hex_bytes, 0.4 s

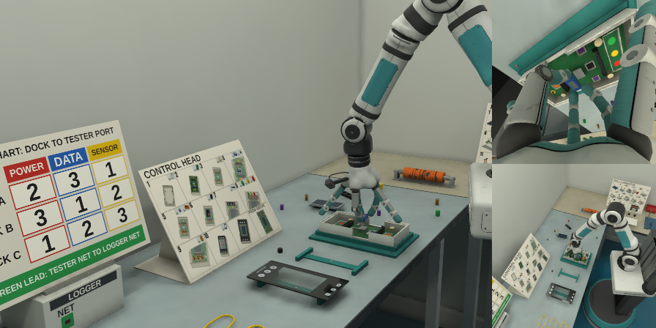R 313 538 1502, 11 99 8, 50 -12 86, 29, tips 0 -22 146, 108 -35 133, 12 18 147, -15 19 147, -109 -36 133. Base. Camera 616, -1 25 97, 100 3 0

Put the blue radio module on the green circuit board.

72C8539197DC7F3903EA68008008008008008008008008007FD8087F0800800800800800800
